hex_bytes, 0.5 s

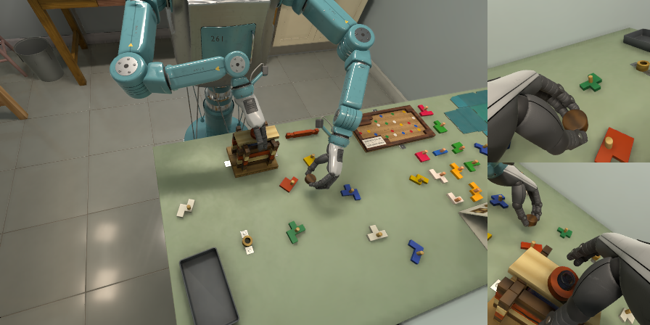R 100 605 488, 18 98 5, 31 0 -95, 96, tips 15 -10 123, 24 104 125, 7 104 125. L 296 686 372, -49 86 -15, -29 0 96, 26, tips 16 -25 124, 25 -66 125, 7 -67 125. Base. Camera 761, 8 85 52, 100 -10 0

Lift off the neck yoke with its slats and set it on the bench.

8207EE81C80A6068070008008008008008008008008008006DA7849077EC7FE826E1B800800800800800800800800800800800800
